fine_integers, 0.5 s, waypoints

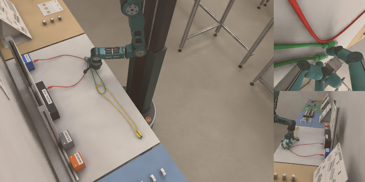R 190 -221 869, -26 -71 -65, -22 -61 76, 34, tips 0 29 106, 22 13 153, -19 11 153. Base. Camera 801 755 2256, -42 -35 -84, -75 65 10
18998,-22083,86861,22552,-4009,-1847,3420,0,2945,10632,2183,1261,15349,-1866,1077,15255,0,0,0

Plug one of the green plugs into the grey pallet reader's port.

19130,-22084,86881,22544,-4104,-1888,3208,0,2932,10572,1961,1147,15252,-1864,1061,15259,-4,0,0
